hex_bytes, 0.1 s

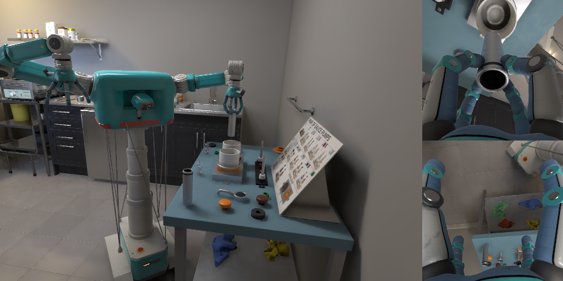R -566 162 987, 0 100 0, 87 0 49, 126, tips 0 -73 123, 72 0 123, 0 72 123, -72 0 123. L 118 223 1230, 0 100 1, -39 1 -92, 30, tips 0 22 122, 22 0 123, 0 -22 123, -22 0 123. Base. Camera 500, 1 29 96, 100 -4 0

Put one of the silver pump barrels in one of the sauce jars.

80080080080080080000080080080080080080080080080080080080082B865831800800800E02800800800800800800800800800800800800800800800
